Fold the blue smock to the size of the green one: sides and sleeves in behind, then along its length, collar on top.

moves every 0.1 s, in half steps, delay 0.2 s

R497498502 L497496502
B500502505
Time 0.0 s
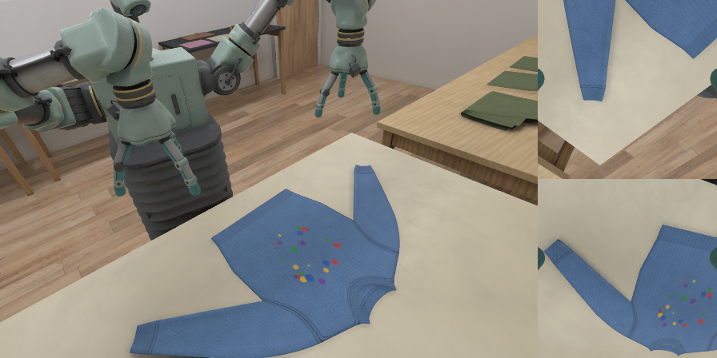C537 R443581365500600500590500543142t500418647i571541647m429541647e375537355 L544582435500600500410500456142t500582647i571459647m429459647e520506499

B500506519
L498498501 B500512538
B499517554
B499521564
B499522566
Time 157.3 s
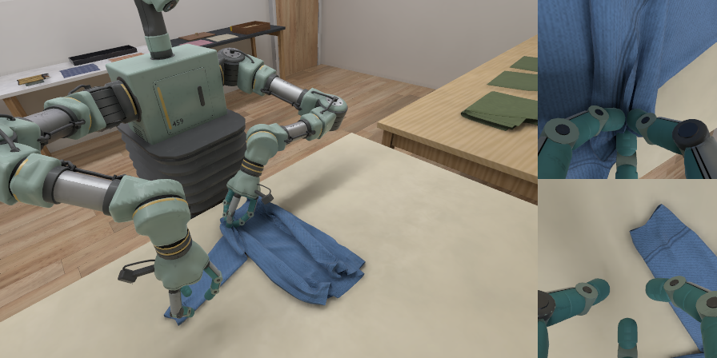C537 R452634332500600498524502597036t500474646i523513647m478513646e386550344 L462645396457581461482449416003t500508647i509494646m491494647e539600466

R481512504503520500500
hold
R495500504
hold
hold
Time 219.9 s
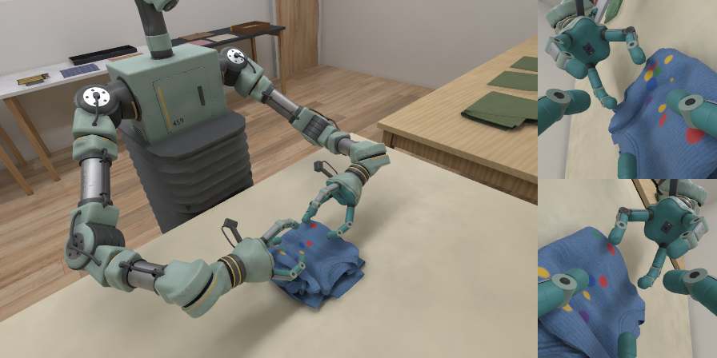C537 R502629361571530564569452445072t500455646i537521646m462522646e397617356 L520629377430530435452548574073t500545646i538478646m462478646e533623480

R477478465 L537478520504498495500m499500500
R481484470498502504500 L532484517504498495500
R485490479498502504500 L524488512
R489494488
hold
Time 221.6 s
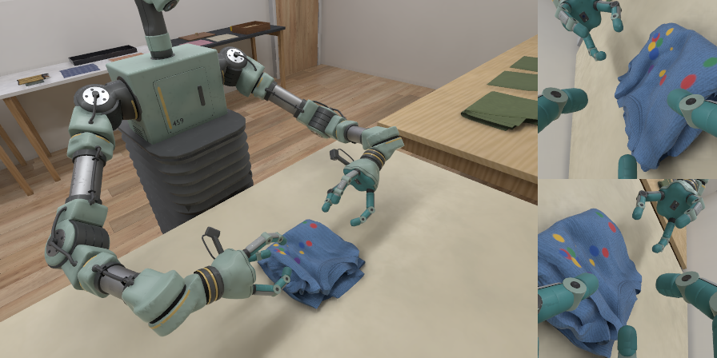C537 R494626348572534560569453445055t500464647i531518646m470517646e392611352 L534626382437534430447547570075t500546646i540477646m461478646e538618485

R485522476 L533520508500480500500
R493526483 L523524505500484500500
R495532486500502500500 L520528503499486498500
R497538490 L514536502500488500500
R499542491 L511540502500490500500
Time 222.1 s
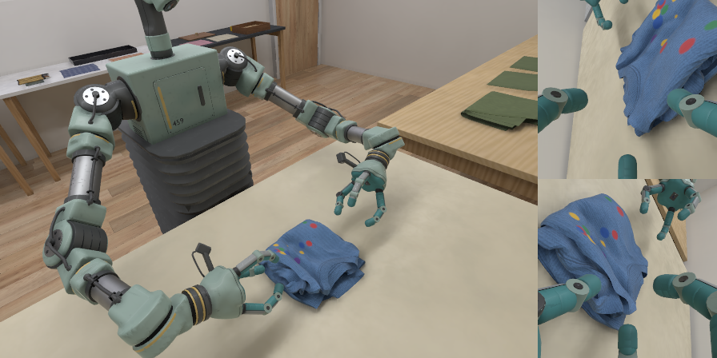C537 R490630341573534559567453443051t500466647i529517646m471517646e392611352 L543630383447534422438547563075t500546646i540477646m461478646e538620490

R498544494500502500500 L510540503500490500500
R499542496 L508538501500492500500
R499536496 L507534500500492500500
R499528498500502500500 L503526498500492500500
R502520503 L499518496
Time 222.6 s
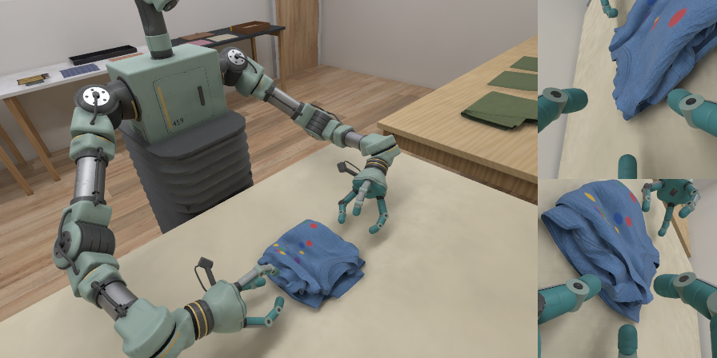C537 R490638339574534558567453442051t500466647i529517646m471517646e394614353 L545638383453534419433547558075t500546646i540477646m461478646e536624491

R507514510 L494512492
R516508516 L487506485
R522504521 L482504481500498500500
R526502526 L478502479
R524500527 L479500481
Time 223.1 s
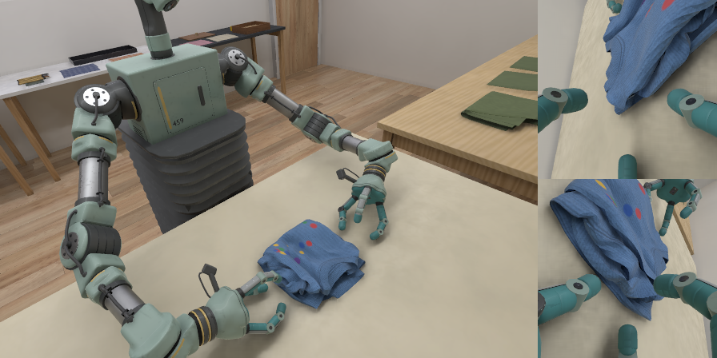C537 R491643340574534557566453442051t500466647i529517646m471517646e396616355 L546642382456534417431547556075t500546646i540477646m461478646e534626491

R523498525 L480496482
R521496522 L482494486
R518496519 L485492489
R516494518 L489492491
R516494518 L489492491
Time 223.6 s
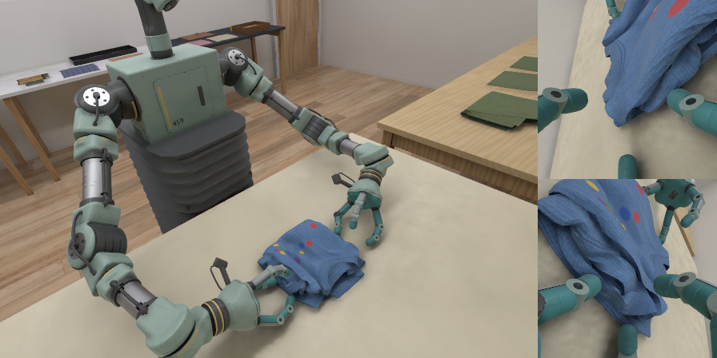C537 R496644344574534557566453442051t500466647i529517646m471517646e398617356 L542643378456534417431546556075t500546646i540477646m461478646e532627488

R514494519 L489492491
R514494517 L489492491
R514494517 L486492491
R514494517 L486494491
R514492517 L486494491
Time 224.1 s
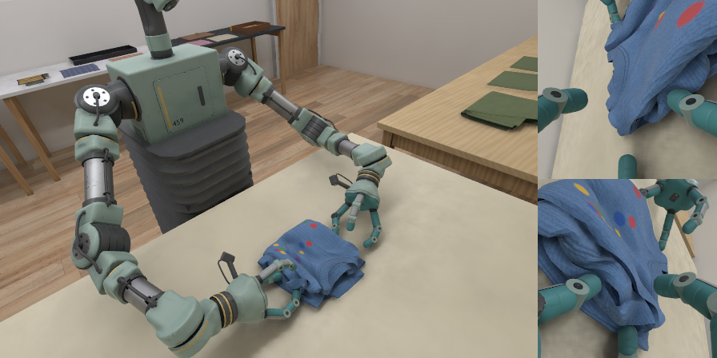C537 R499643347575534557566453442051t500466647i529517646m471517646e400618357 L540642376456534417431547555075t500546646i540477646m461478646e532627487

R514492517 L486494491
R512494516 L486494491
R511494515 L486496491
R508494511 L489496491
R507494510
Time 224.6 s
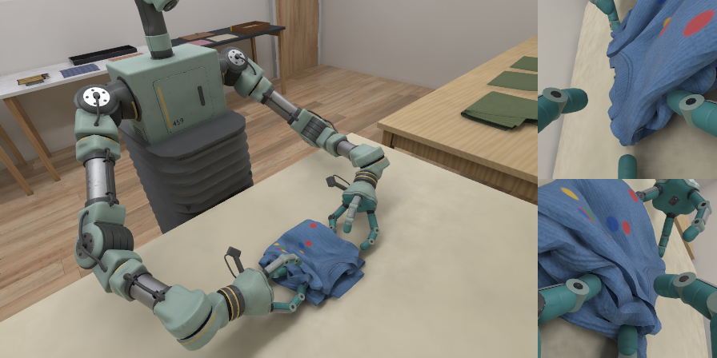C537 R502643350574534557566453442051t500466647i529517646m471517646e401619357 L538641374456534417431547556075t500546646i540477646m461478646e532627486

L493496497
hold
hold
hold
hold
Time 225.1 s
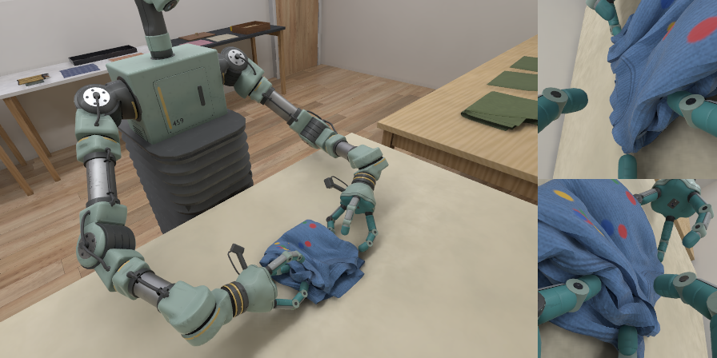C537 R504642351575534557566453442051t500466647i529517646m471517646e402619358 L536641372456534417431547555075t500546646i540477646m461478646e531627485

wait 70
R496498501 L501498504
R493498497 L503498508
R486496491 L508498514
R479496485 L511496522
R470496479 L518496532
R464496474 L522496538
R461498469 L525496541
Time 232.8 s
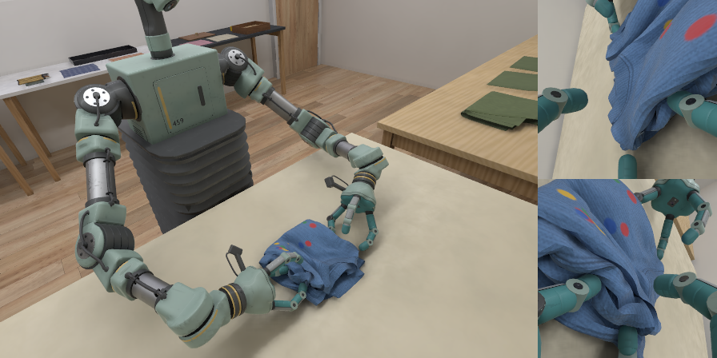C537 R502642350574534557566453442051t500466647i529517646m471517646e401619357 L537641374456534417431547555075t500546646i540477646m461478646e531627486

R461498469 L525496541
R461496469 L525498539
R462494471498500501500e488482487 L525496539
R465490471497500502500 L526492536503504498500
R467486475495500506500 L525486534505506496500
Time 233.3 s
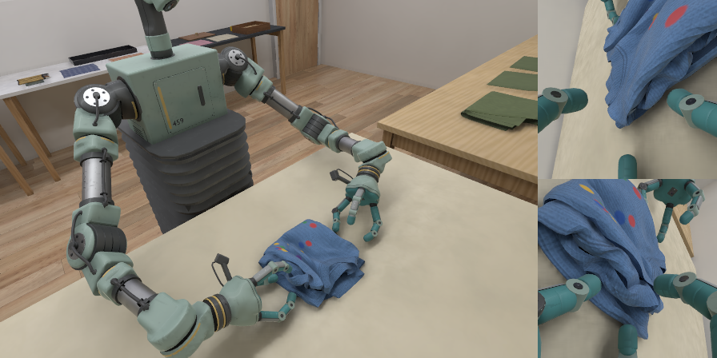C537 R496642344575534557566453442051t500466647i529517646m471517646e397617356 L542641381456534417431547555075t500546646i540477646m461478646e533627492

R468476476495500506500 L523478532506508495500
R469468478493500507500 L525472531508508494500
R470460479493500507500 L524464530508508494500
R472454478493500507500 L523458528508508494500
R476454483495500506500 L520458525508508497500
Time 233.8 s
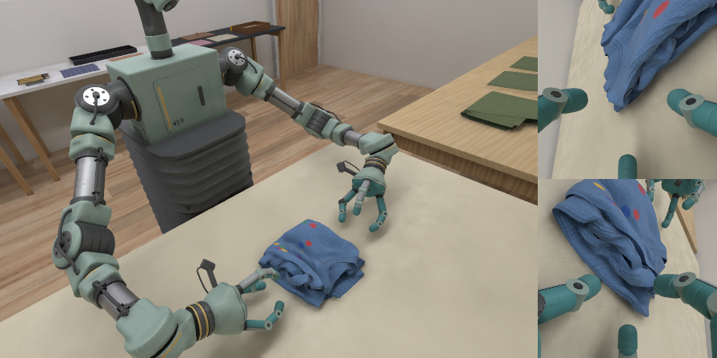C537 R489640339573538556568454443051t500466647i529517646m471517646e393613353 L547639387454538419434546559075t500546646i540477646m461478646e537623495

R479458488496500505500 L515462521508506497500
R485468493498500504500 L511470515
R489476495498500504500 L507478510503502498500
hold
hold
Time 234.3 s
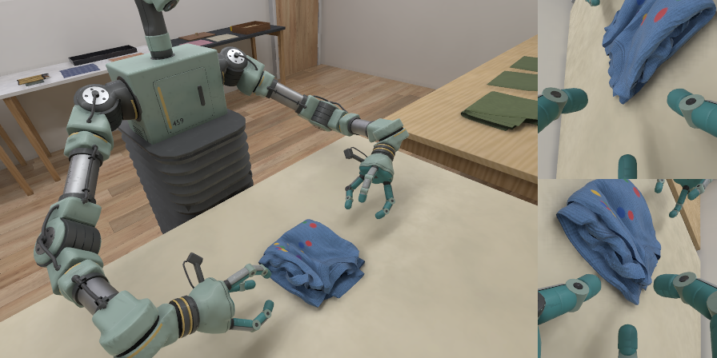C537 R485632335572543555570455444051t500466647i529517646m471517646e389608350 L551633392452543424438545564075t500546646i540477646m461478646e541617496

hold
hold
R505496506
R509496513
R523494525498498501500
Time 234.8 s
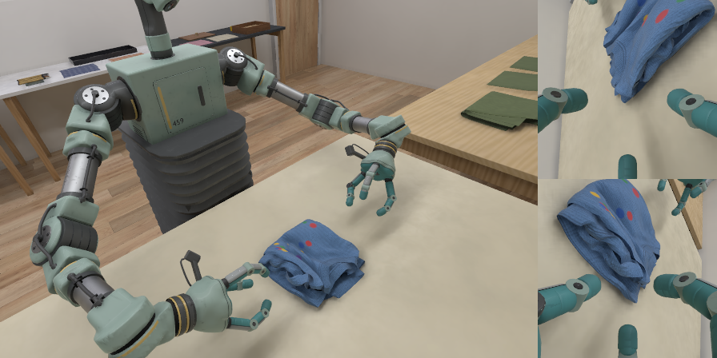C537 R484631335571544555570455444051t500466647i529517646m471517646e389607349 L552631392452544424438545565075t500546646i540477646m461478646e542615496

R535494539498496501500
R552492551497494502500
R562494562495492504500
R565494567495492504500
R565496567496492505500
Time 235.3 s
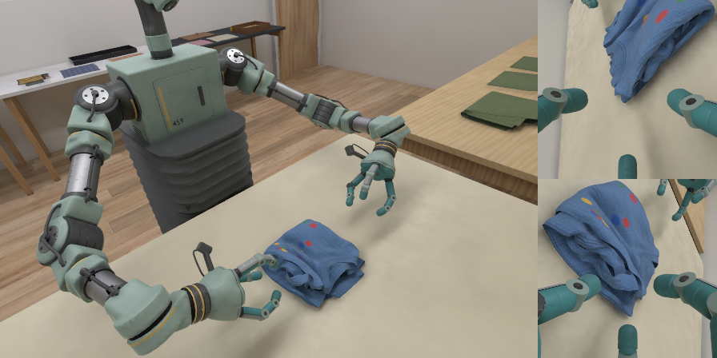C537 R490631340570545556572455446051t500466647i529517646m471517646e392607350 L552631392452544424438545565075t500546646i540477646m461478646e542615496

R561498564496494505500
R559500561498494504500
R552510556497494502500
R544516547497496502500
R531522532
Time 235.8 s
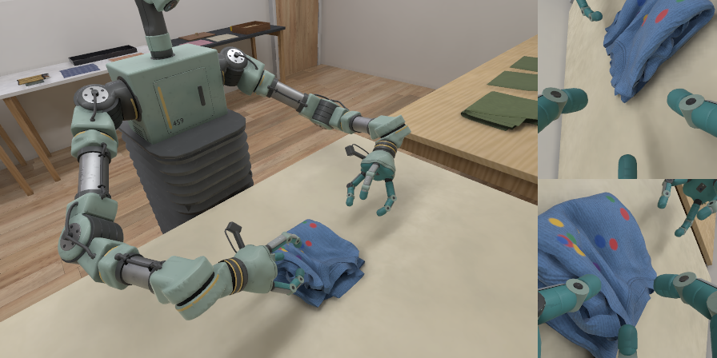C537 R503631352565549558576457451051t500466647i529517646m471517646e401608351 L552631392452544424438545565075t500546646i540477646m461478646e542615496

R516524518
R506526508
R501528504
R500524503
R497520502
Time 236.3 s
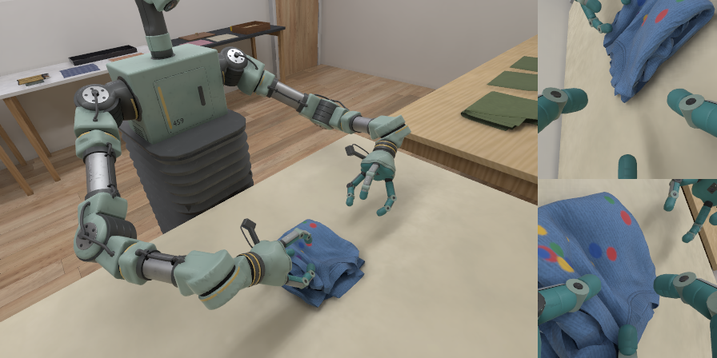C537 R508636357564550558577457453051t500466647i529517646m471517646e407610354 L552631392452544424438545565075t500546646i540477646m461478646e542615496

R496512501
R494508499
R491502494
R487500492
R483498487
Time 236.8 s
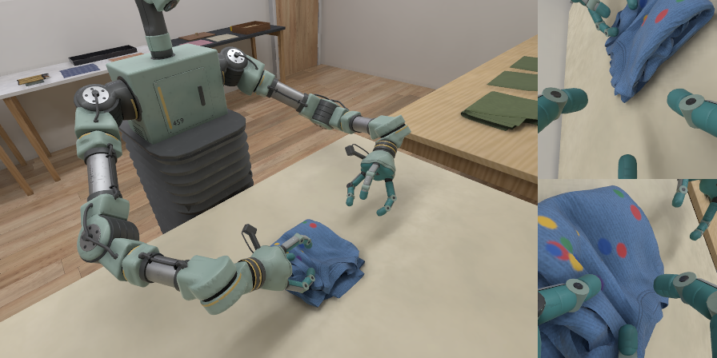C537 R508639357564550558577457453051t500466647i529517646m471517646e407612355 L552631392452544424438545565075t500546646i540477646m461478646e542615496

R482498486
R482498486
R483498487
R485496489
R487494492
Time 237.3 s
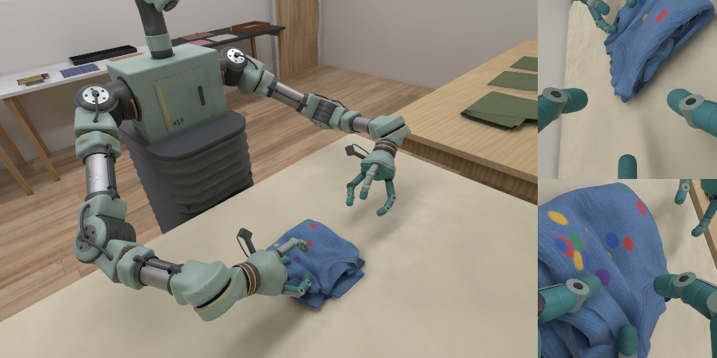C537 R505639355564550558577457453051t500466647i529517646m471517646e405612354 L552631392452544424438545565075t500546646i540477646m461478646e542615496

R489486495
R492476496
R493466497
R493462497
R491460494
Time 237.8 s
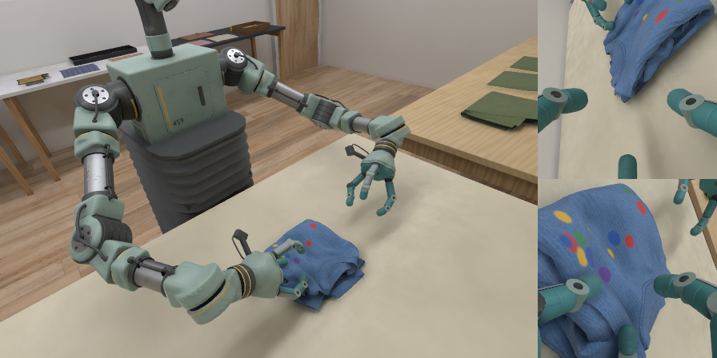C537 R503638353564550558577457453051t500466647i529517646m471517646e404611354 L552631392452544424438545565075t500546646i540477646m461478646e542615496

R483462487
R471464477
R459470463
R451476456
R450482455
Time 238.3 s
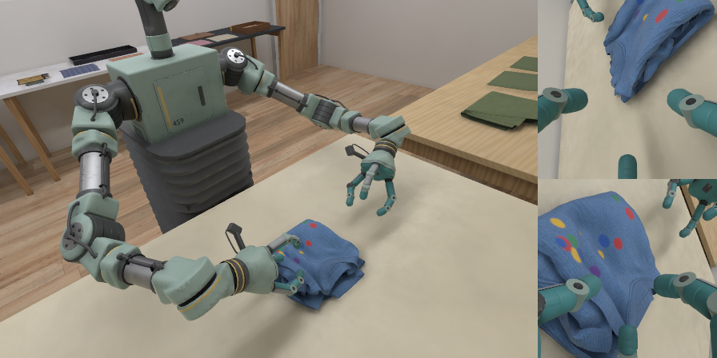C537 R501631351564550558577457453051t500466647i529517646m471517646e402608352 L552631392452544424438545565075t500546646i540477646m461478646e542615496

R450488455
R454490457
R456494460
R463494465
R472496475
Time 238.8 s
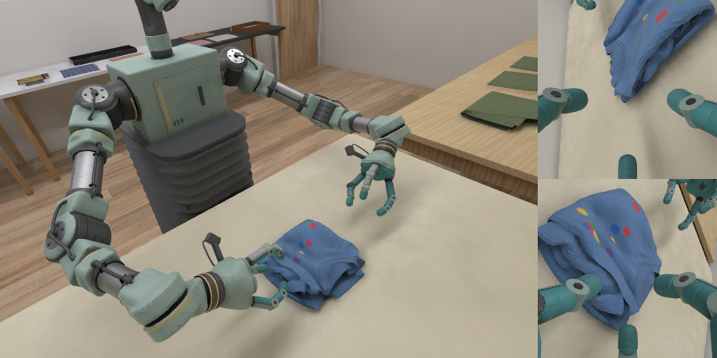C537 R492628342564550558577457453051t500466647i529517646m471517646e397605349 L552631392452544424438545565075t500546646i540477646m461478646e542615496

R481496484
R487496492
hold
hold
hold
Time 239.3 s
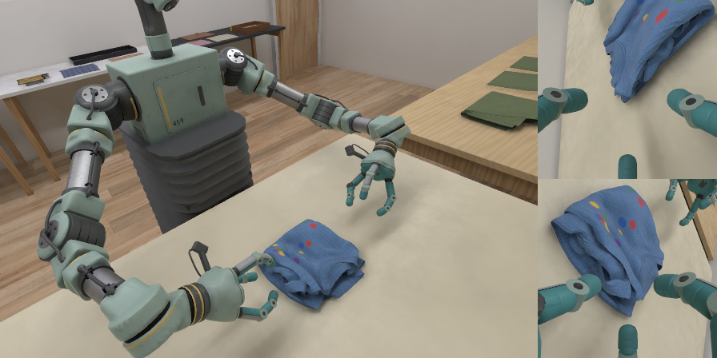C537 R487628337564550558577457453051t500466647i529517646m471517646e395603348 L552631392452544424438545565075t500546646i540477646m461478646e542615496

hold
R498502504t500495500i504502500m496502500
R497508507t500493500i506504500m494503500
R495518513
R494526519
R493538525e490520507
R494544529
